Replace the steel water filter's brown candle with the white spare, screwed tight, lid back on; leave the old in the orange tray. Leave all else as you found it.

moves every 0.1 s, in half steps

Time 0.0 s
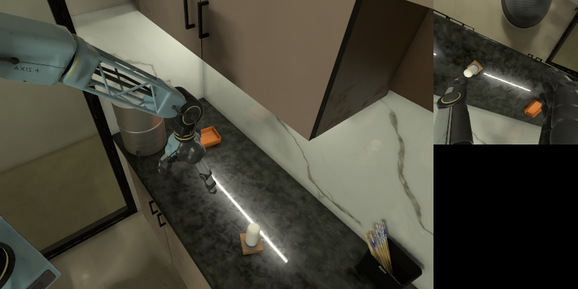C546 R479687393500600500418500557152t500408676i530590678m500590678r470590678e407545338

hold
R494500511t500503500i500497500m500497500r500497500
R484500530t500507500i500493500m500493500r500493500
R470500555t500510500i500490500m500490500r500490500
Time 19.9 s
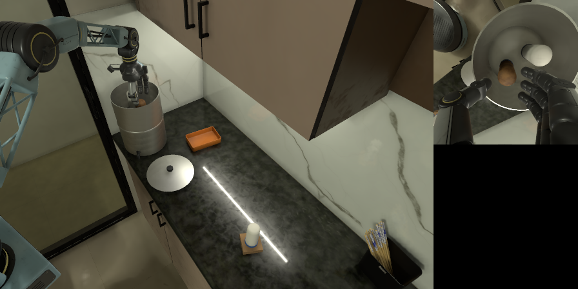C546 R413702520500600500504500600060t500459676i530539678m500542678r470540678e381590417

R499500499500590500500
R500500500500590500500
R500506500500584500500
R500514500500574500500
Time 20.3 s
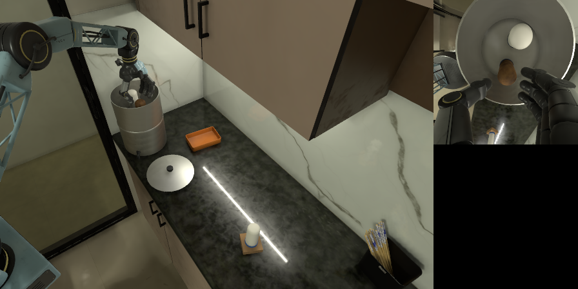C546 R412703520500600500570500571058t500459676i530539678m500540678r470540678e376591419

R499526501500554500500
R500536500500530500500
R500536500500512500500
R500530500t500501500
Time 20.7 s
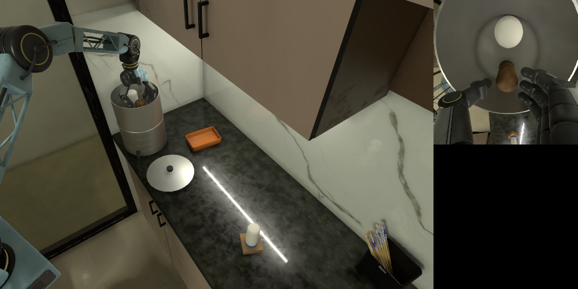C546 R412709521500600500584500555058t500459676i530539678m500540678r470540678e374594421

R499518499500498500500t500504500i500497500m500496500r500496500
R499506499500496500500t500508500i500493500m500492500r500493500
R501498499500494500500t500510500i500490500m500489500r500490500
R501498499500492500500t500512500i500489500m500500499r500489500
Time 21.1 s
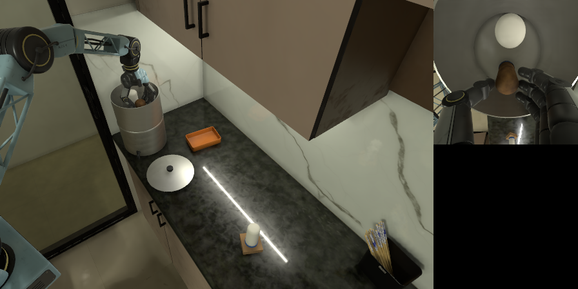C546 R413711521500600500582500558046t500466676i530531678m500535679r470532678e374595422

R499500499500484500500t500512500i500489500m500501499r500489500e497498500
R499500499500476500500t500499499i500489500r500489500
R500500500500462500500t500497499i500489500r500488500
R503500500500446500500t500504499i500501500m500499500r500501500
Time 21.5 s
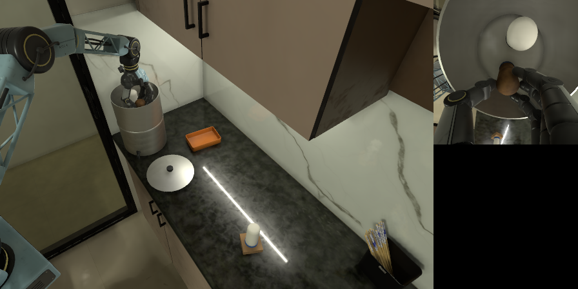C546 R412712520500600500566500575047t500467676i530520678m500538678r470519678e375595422

R504498499500430500500t500518496i500497498m500493499r500498498
R501498499501418501500t500529491i500491496m500487498r500493496
R503498500501412501500t500533486i500485494m500482496r500488495
R503498503500410500500t500530487m500481496
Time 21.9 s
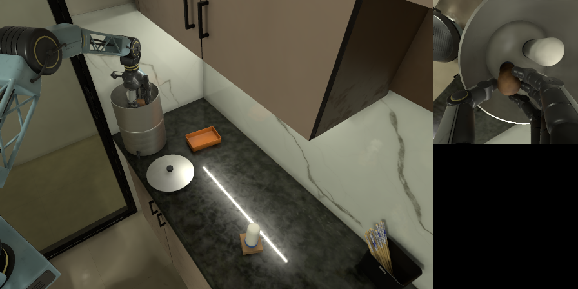C546 R413712520500600500519500598042t500473676i530520677m500539678r470518676e381594420

R501498504500410500500t500531487i500486495m500479495r500490497
R500498503501410501500
R499498504501410501500
R497498503500410500500
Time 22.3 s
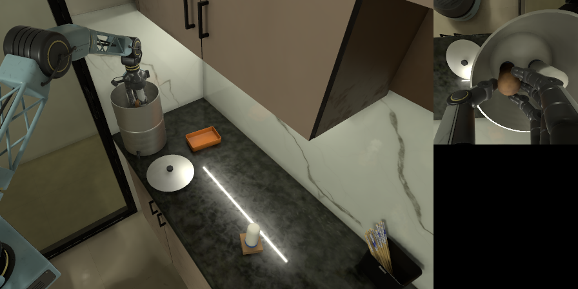C546 R414712520500600500445500584042t500473676i530519677m500538678r470517676e388594418

R496498504500410500500
R494498503500410500500
R493496501500410500500
R492496500499410501500
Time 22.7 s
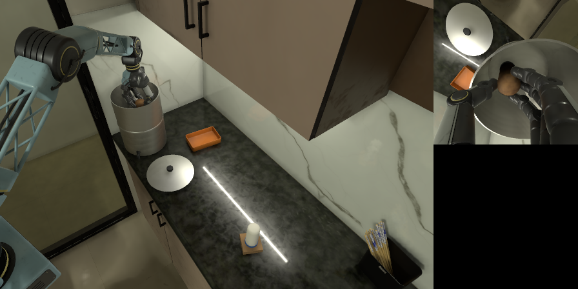C546 R414711521501600500405501531042t500473676i530518676m500538678r470517676e394595416

R492494500499410501500t500531486i500489496
R492494497500410500500
R490492496501408501500e521502493
R490490496499408501500
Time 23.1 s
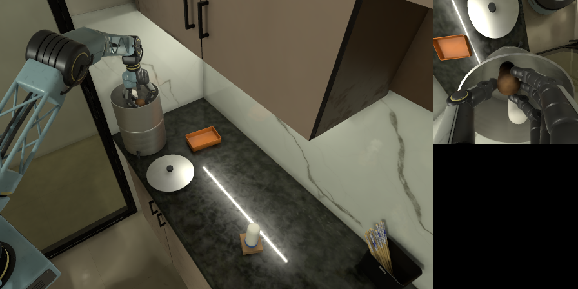C546 R414711522500600500407500464042t500473676i530518676m500538678r470517676e400597415

R490490493500418500500m500482496r500491496
R492490492500434500500
R493490490499456501500
R493490490
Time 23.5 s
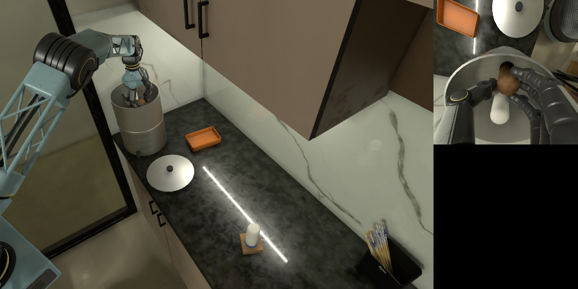C546 R414711522500600500430500429042t500472676i530517676m500538678r470516676e404599415

R493490490500496500500
hold
Rt500531487m500483496
R494488489t500515495i500495498m500492498r500496498
Rt500499500i500501500m500500501r500501500
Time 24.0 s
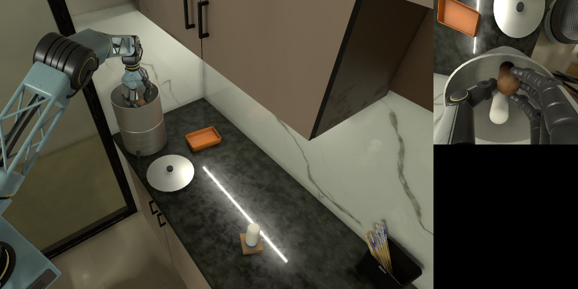C546 R414711522500600500430501428042t500472676i530517676m500537678r470516676e404599414

R494486489m500501500
R496486493
R499482496t500503499i500502500m500502500r500502500
R497476497t500503499i500502500m500503500r500502500
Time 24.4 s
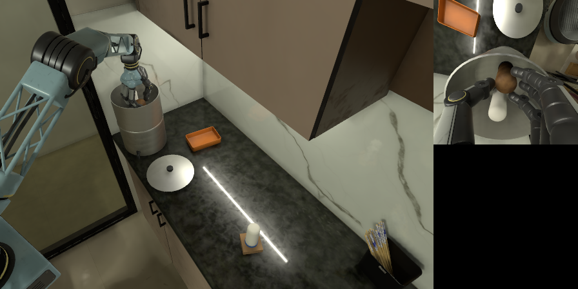C546 R413709521500600500430500428048t500466677i530518676m500538678r470517676e404597414

R499468499500516500500t500499499i500507501m500506500r500507501
R500462500500538500500t500494499i500514501m500509500r500515501
R501472501499562501500t500490500i500518501m500510500r500519501
R501486501499580501500i500514501m500506500r500515501
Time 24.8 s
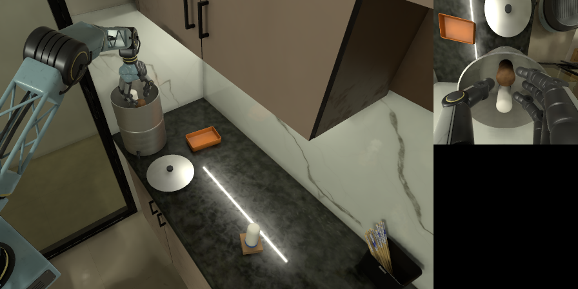C546 R413702521500600500414500449060t500463676i530531677m500547678r470531677e401594413

R501500501500588500500m500502500
R501502501500590500500m500499500
R501500499500590500500i500502500m500498500
R503498497500590500500m500497500
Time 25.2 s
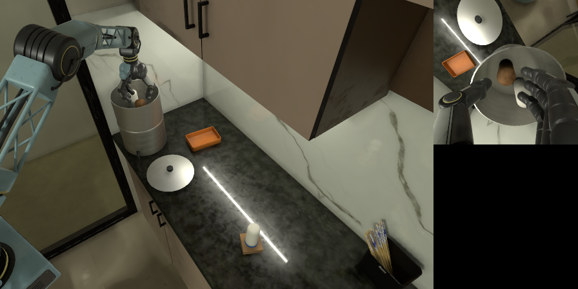C546 R413702521500600500401500514066t500459676i530539678m500548678r470539678e396593414

R503498497500590500500m500497500
R503498497500590500500m500497500
R503500497499590499500m500497500
R503500497499590501500m500497500
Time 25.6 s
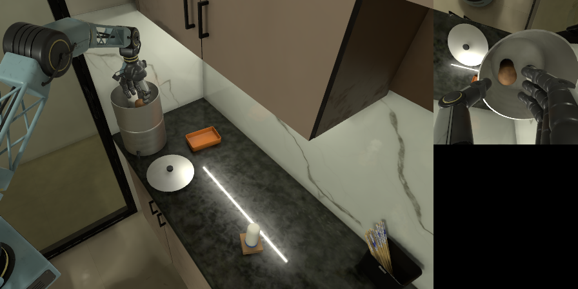C546 R414702521500600500433500574063t500458676i530540678m500545678r470539678e390591415

R501500496500590500500m500497500
R501500496500590500500m500497500
R500500494500590500500m500497500
R500500494500590500500m500497500
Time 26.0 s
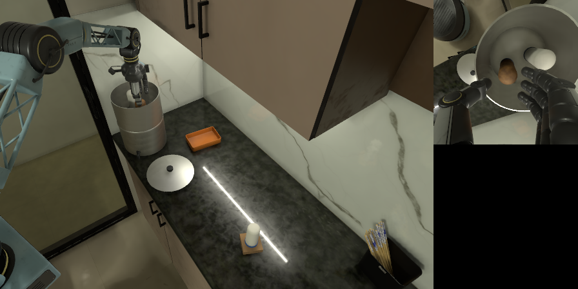C546 R414702520500600500495500600060t500458676i530540678m500542678r470539678e384590417

R500498494500590500500
R497498494500590500500
R496500496500590500500
R496500496500590500500
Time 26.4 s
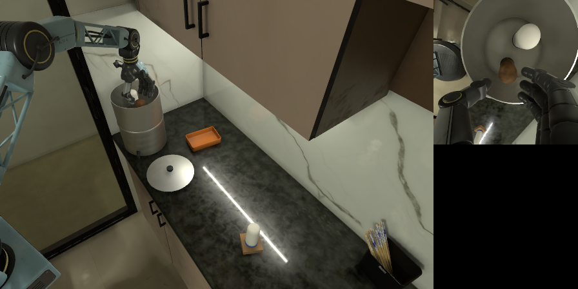C546 R414702519500600500552500585058t500458676i530540678m500540678r470539678e378590418

R496500496500590500500
R494498497500590500500
R493498499500590500500e460506511
R493500499500590500500
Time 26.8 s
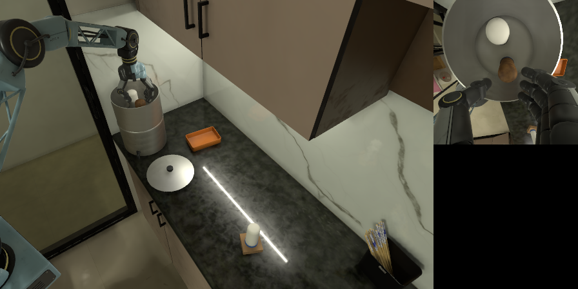C546 R412702518500600500597500524058t500458676i530540678m500540678r470539678e370590419

R492502500500590500500
R494500500499590501500
R494500503499588501500
R494500506499588499500
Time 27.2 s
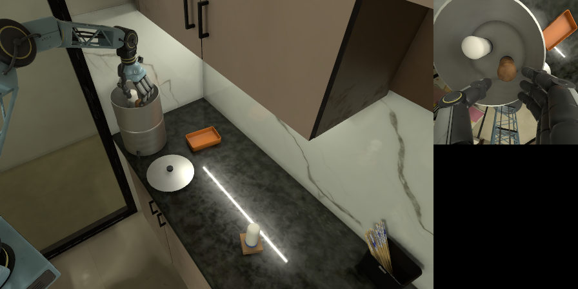C546 R411702519499600500591501458058t500458676i530540678m500540678r470539678e364592421

R494500506499586499500
R494500506500586500500
R499500507500586500500
R497498508500586500500
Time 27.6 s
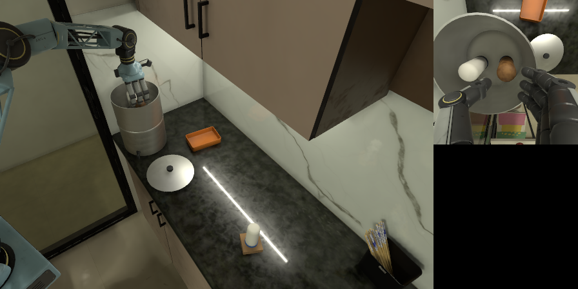C546 R410702520499600500546500411058t500458676i530540678m500540678r470539678e358596423

R499500510499586499500
R501504510499586499500
R503508508500578500500
R503518506500566500500
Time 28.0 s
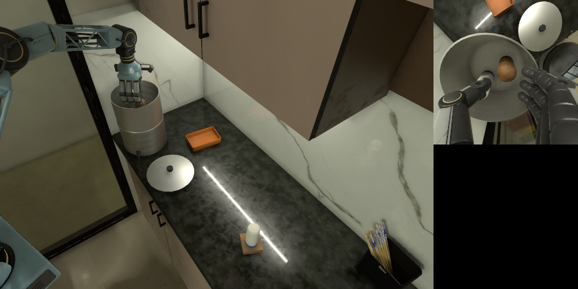C546 R410703522500600500484500401058t500458676i530540678m500540678r470539678e354601426

R501530504500544500500e484526510
R501538501501522499500
R500536500
R501524499t500502500i500498500m500497500r500498500
